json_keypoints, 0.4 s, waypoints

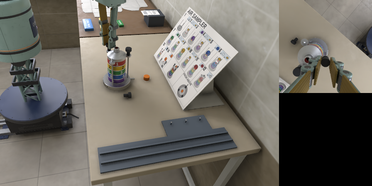R 524 -545 189, 0 0 -100, -54 84 0, 25. Base. Camera 430 -1359 632, 22 72 -66, 97 -23 7
{"arm": {"points": [523.7, -545.0, 309.0, 535.6, -563.8, 189.0, 511.6, -525.9, 189.1]}, "base": [0.0, 0.0, 0.000]}

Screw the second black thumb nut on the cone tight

{"arm": {"points": [523.6, -545.1, 309.1, 521.4, -565.4, 189.1, 525.6, -524.5, 189.1]}, "base": [-0.1, -0.1, 0.000]}
